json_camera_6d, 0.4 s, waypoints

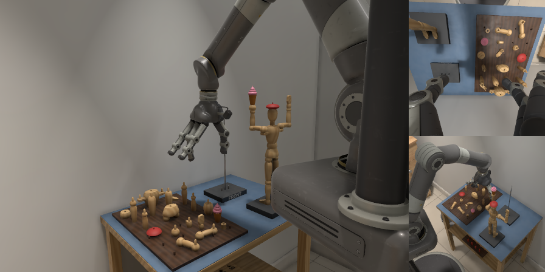R 10 53 942, -1 98 21, -79 12 -61, 119, tips 0 -75 176, 30 124 158, 0 68 178, -30 124 158. Camera 454, -3 -98 -19
{"arm": {"position": [0.010, 0.053, 0.942], "rotation": [0.618, 0.174, -0.767, -0.786, 0.119, -0.607], "gripper": 0.119, "thumb": [0.000, -0.075, 0.176], "index": [0.030, 0.124, 0.158], "middle": [0.000, 0.068, 0.178], "ring": [-0.030, 0.124, 0.158]}}

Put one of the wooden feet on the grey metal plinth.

{"arm": {"position": [-0.019, 0.081, 0.907], "rotation": [0.818, 0.184, -0.546, -0.570, 0.127, -0.812], "gripper": 0.090, "thumb": [0.000, -0.063, 0.176], "index": [0.030, 0.125, 0.157], "middle": [0.000, 0.048, 0.178], "ring": [-0.030, 0.125, 0.157]}}
